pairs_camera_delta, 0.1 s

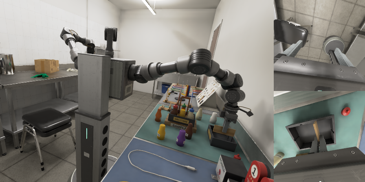R 507 226 784, -10 96 27, -35 22 -91, 4. L -524 -240 1515, -10 96 27, 92 19 -33, 110. Base. Camera 462, 10 -96 -27

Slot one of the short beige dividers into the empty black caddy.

R: position x=-1 y=+0 z=+0 rotation rx=+0.4 ry=-0.3 rz=+1.3 grip=-4 | L: position x=+0 y=+0 z=+0 | base forward=+0 left=+0 turn_left=+0.0
